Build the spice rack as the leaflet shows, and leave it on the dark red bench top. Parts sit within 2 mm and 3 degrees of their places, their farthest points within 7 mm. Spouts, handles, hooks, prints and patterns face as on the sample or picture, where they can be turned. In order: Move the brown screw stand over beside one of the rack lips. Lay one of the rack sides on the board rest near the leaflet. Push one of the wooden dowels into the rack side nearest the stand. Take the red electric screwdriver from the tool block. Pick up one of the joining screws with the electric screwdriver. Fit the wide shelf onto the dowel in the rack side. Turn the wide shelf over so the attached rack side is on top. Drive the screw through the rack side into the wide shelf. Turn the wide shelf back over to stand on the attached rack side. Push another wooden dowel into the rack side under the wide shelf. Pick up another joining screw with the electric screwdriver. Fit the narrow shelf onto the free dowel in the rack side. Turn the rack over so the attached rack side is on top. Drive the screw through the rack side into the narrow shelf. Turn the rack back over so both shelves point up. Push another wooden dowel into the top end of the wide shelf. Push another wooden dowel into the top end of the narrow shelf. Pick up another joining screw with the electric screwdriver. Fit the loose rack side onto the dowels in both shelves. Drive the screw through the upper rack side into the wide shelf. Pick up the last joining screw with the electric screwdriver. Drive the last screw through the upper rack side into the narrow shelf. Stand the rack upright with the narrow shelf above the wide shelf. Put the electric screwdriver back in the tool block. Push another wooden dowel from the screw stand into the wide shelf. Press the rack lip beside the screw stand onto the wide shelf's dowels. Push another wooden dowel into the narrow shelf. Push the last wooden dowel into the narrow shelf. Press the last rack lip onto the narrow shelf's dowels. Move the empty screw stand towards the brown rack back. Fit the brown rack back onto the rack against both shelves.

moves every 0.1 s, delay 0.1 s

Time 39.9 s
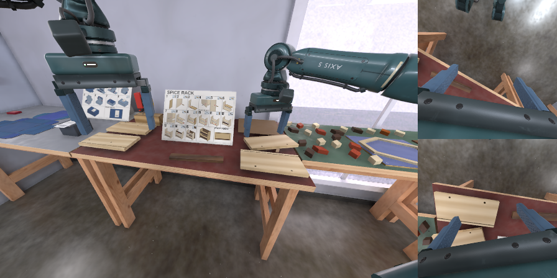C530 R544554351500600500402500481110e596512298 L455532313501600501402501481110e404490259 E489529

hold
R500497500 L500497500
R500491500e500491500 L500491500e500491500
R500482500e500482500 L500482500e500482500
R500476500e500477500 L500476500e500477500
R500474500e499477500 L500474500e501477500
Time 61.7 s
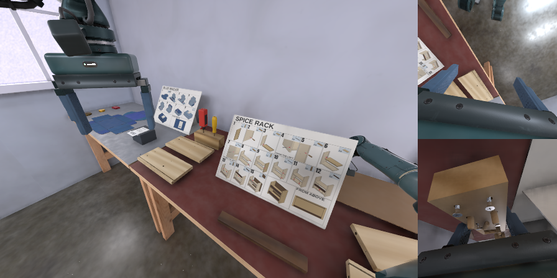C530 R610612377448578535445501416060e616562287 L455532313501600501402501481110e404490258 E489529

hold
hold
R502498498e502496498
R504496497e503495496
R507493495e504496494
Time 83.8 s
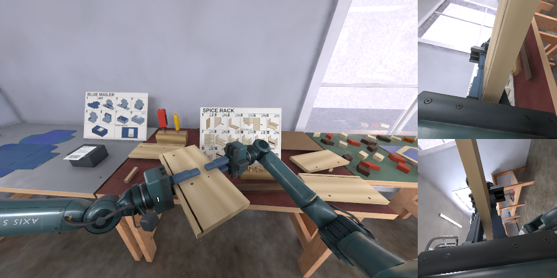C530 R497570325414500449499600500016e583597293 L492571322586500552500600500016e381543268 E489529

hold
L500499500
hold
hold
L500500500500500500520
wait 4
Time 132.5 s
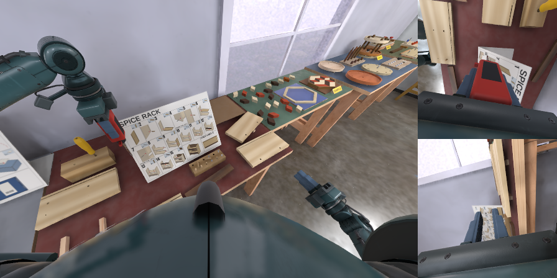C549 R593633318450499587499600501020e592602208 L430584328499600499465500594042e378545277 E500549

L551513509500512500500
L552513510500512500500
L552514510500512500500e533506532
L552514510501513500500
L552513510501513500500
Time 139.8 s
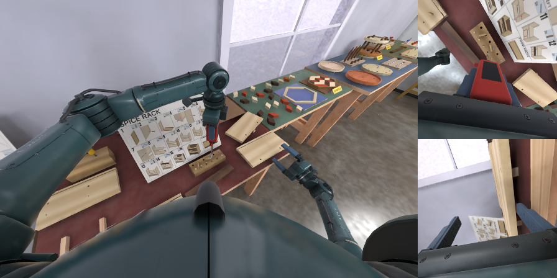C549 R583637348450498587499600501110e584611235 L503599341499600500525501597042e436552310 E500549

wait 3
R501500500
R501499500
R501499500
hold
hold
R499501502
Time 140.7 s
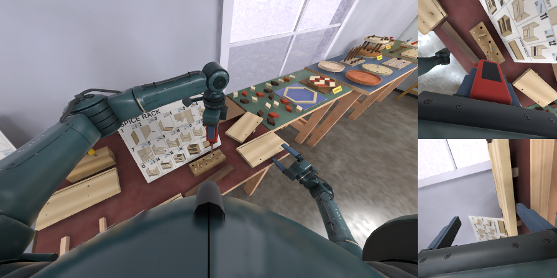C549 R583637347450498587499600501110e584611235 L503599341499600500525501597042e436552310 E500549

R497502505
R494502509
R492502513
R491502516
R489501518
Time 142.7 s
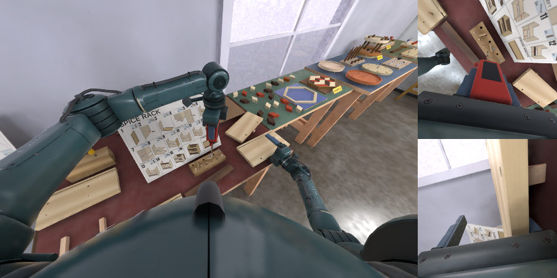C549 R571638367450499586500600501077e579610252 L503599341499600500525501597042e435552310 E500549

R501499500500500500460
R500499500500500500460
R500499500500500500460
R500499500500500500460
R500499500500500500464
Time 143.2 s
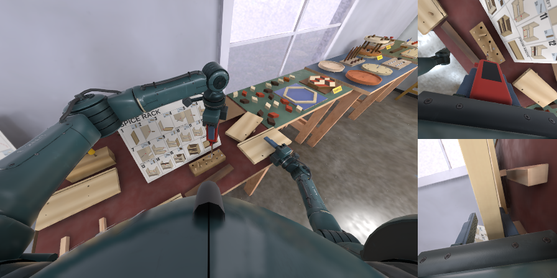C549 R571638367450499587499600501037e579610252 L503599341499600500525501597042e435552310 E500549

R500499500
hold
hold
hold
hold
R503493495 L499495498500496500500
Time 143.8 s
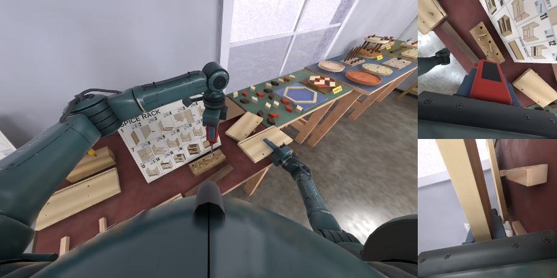C549 R572638367450499587500600500016e579610252 L503599341499600500525501597042e435552310 E500549

R506485489 L497490497500490500500
R511476481 L495483495500483500500e494491501
R514470477 L494478494500477500500
R512474480 L493475493500474500500
R508481486 L492475493500473500500e493485501
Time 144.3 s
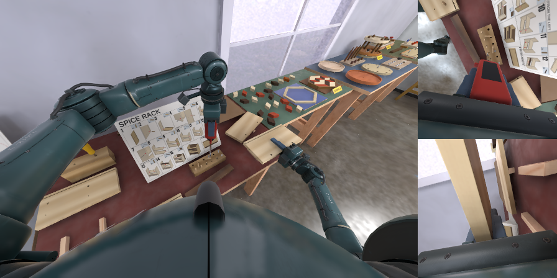C549 R577627358450500587500600500016e586610239 L500590339499600500491500600042e432548311 E500549

R504490493 L492475494500472500500e492479501
R501496498 L492475494500473500500e490476500
L493475493500473500500e491475500
L493475493500473500500e491478498
L493475493500472500500e493476498
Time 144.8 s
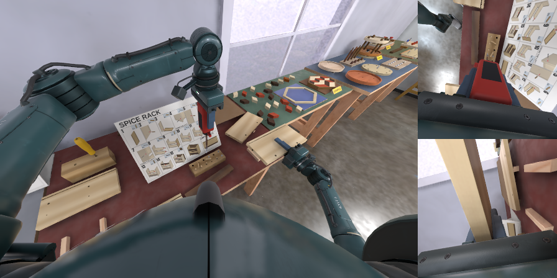C549 R578625356450499587500600501016e587610237 L496577335499600500443500582042e427536310 E500549

L493475493500472500500e493476497
L492475493500473500500e494480497
L492476493500473500500e492478495
L493474493500473500500e493474494
L493474493500473500500e493478494
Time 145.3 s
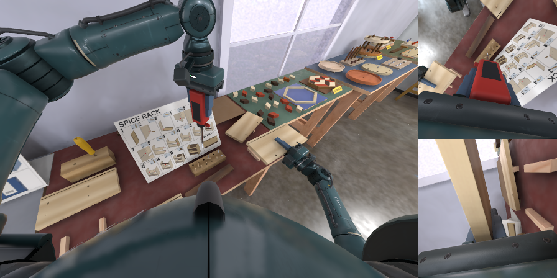C549 R578625356450499587500600500016e587609237 L493564332499600500410499544042e423524308 E500549

L492475493500472500500e493483494
L492475493500472500500e493478492
L493476493500473500500e493474490
L493475493500473500500e494476490
L493475493500473500500e494481491
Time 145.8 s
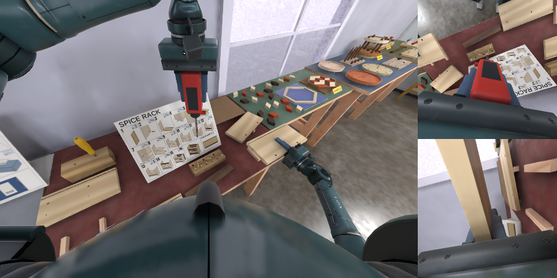C549 R578625356450499587500600500016e587609237 L489552328499600500400499499042e420514305 E500549

L492475493500472500500
L492474493500472500500
L493475493500473499500e495479487
L493475493500474499500e495474484
L493477493500475500500e496478486
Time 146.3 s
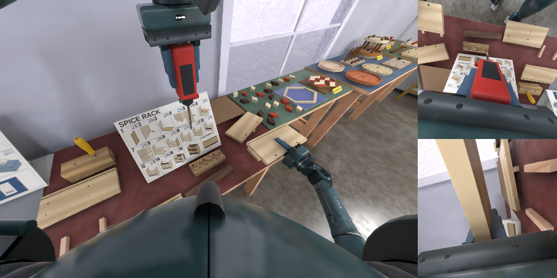C549 R578625356450499587500600500016e587609237 L485539325500600500413500450042e418504299 E500549

L495482495500480500500
L496488497500487500500
L498493498500494500500
L499497499500498500500
hold
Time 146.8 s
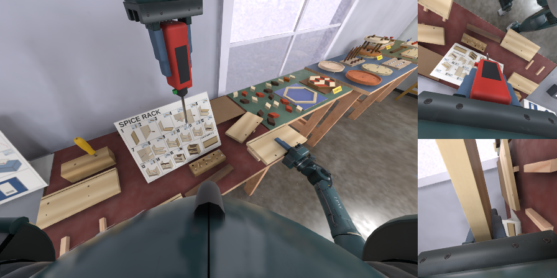C549 R578625356450499587500600500016e587609237 L483532323500600500430500429042e416497295 E500549

hold
B498500504
B491500513
B480500527
B469499541
B460499554
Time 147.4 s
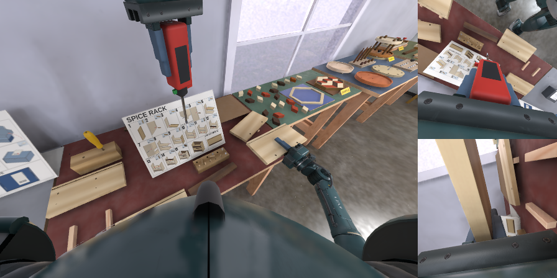C549 R578625356450500586500600500016e588609236 L483532323500600500430499429042e417497297 E500549

B454498563
B449498570
B446497573
B447497572
B449497571
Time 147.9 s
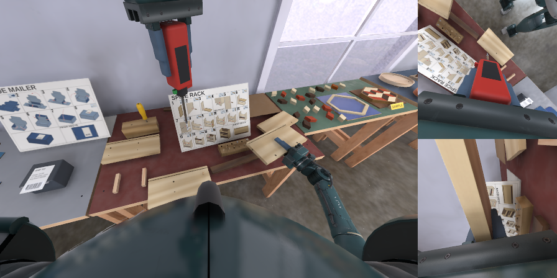C549 R578625356450499587500600501016e588610237 L483532323500600500430500429042e419497300 E500549

B454498565
B459498556
B467499544
B477499531
B489500517
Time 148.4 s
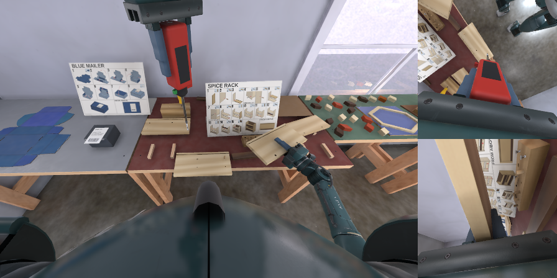C549 R578625356450499587500600501016e588610238 L483532323500600500430500429042e417497298 E500549

hold
hold
hold
hold
hold
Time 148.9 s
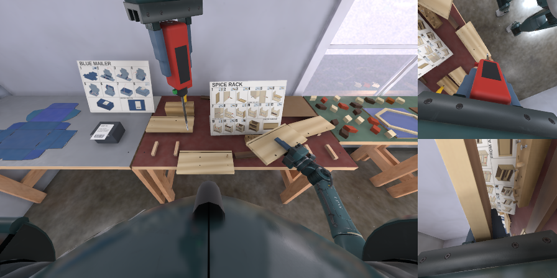C549 R578625356450499587500600500016e587610237 L483532323500600500430500429042e416497295 E500549

hold
hold
Re504498499
Re511495499
Re516492498
Re517491499
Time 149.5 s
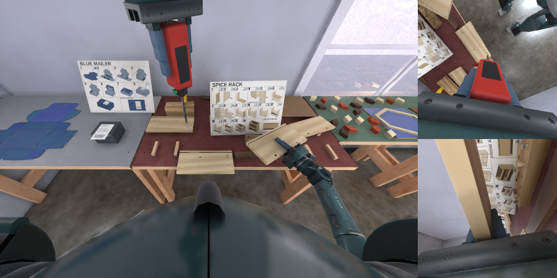C549 R578625356450499587500600501016e590609236 L483532323500600500430500429042e416497295 E500549

R499497499e516492498
R495490497501501497500e511494493
R489480495502502494500e509495488
R482468493504502491500e512493484
R478460492505503490500e518488485
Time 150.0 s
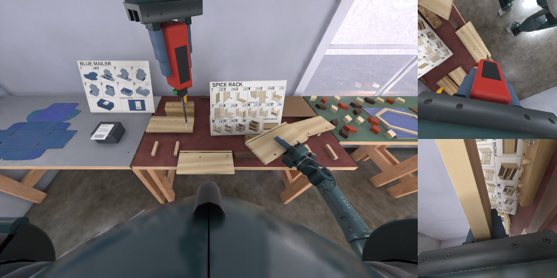C549 R575619355452501588506600502016e598604231 L483532323500600500430500429042e416498295 E500549

R476455491506504488500
R475454491506504487500
R474453491506503488500
R473454491506503488500
R474462492506504486500e538449532
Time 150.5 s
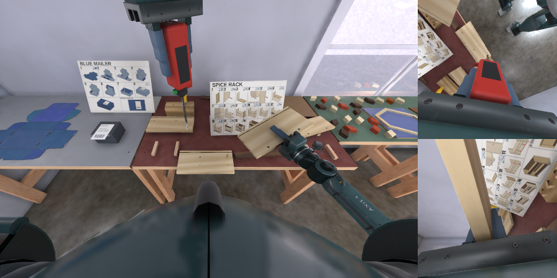C549 R561596350459503591529595510016e619585234 L483532323500600500430500429042e416497295 E500549

R476475494506505483500e520467530
R476494496505506479500e502492526
R475508498506507476500e489511523
R474516499506507475500
R474517500506507474500
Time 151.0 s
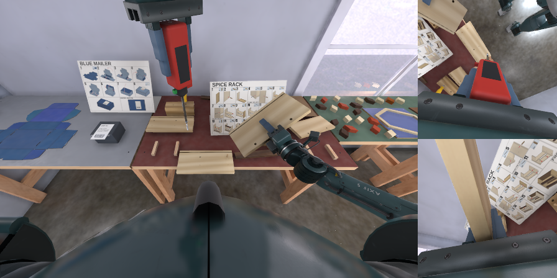C549 R549589348470506595559580514016e622579246 L483532323500600500430500429042e416497295 E500549

R474518500506507474500
R474518500506507474500
R473518499506507474500
R473517499506508474500
R475517499506508475500
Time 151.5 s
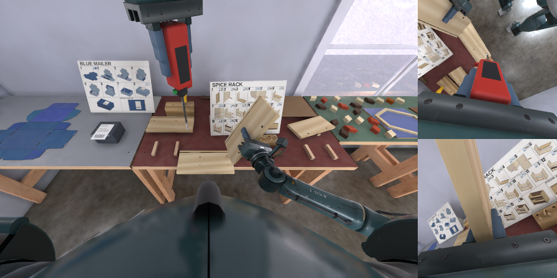C549 R535600348487506599591540509016e607594255 L483532323500600500430500429042e416497295 E500549

R476516499505506476500
R481516499504505481500
R487515499503503487500
R493513499502501494500
R498509499501501498500
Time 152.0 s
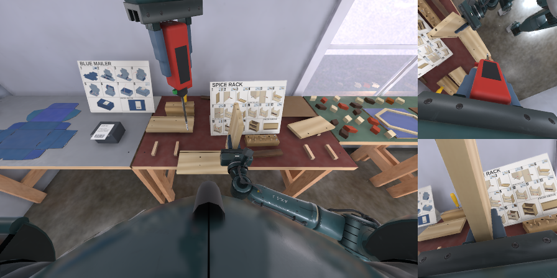C549 R523610347500500600600501500016e590604259 L483532323500600500430500429042e416497295 E500549

R500505500
R500501500
hold
hold
R501500500
R501502500
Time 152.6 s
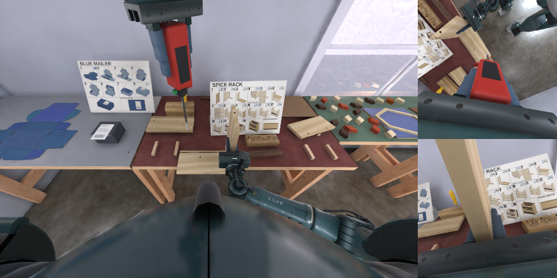C549 R523612347501499600600501499016e590604259 L483532323500600500430500429042e416497295 E500549

R501503501
R501504501
R500504500500499500500
R500504500
R501504500
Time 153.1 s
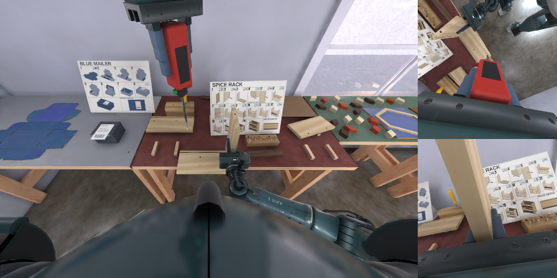C549 R524614348500500600600501500016e590604258 L483532323500600500430500429042e416497295 E500549

R501504500
R500504500
R500504500
hold
hold
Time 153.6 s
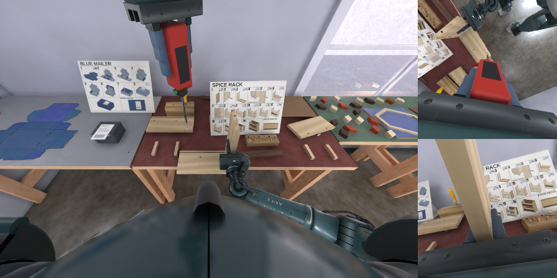C549 R524616348500499600600501500016e590604258 L483532323500600500430500429042e416497295 E500549

hold
R500504500
R500506500499500500500
R500509500
R500512500
R500514500498500500500
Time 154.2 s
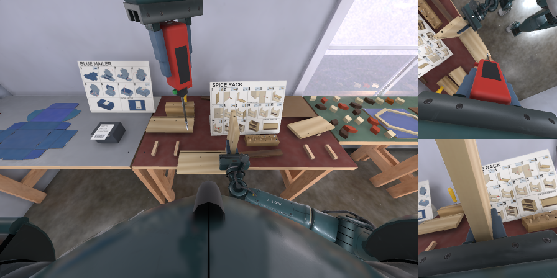C549 R524617348500499600600500500016e589604258 L483532323500600500430500429042e416497295 E500549

R501516500
R501518500
R501520500497500500500
R501521500
R501521500
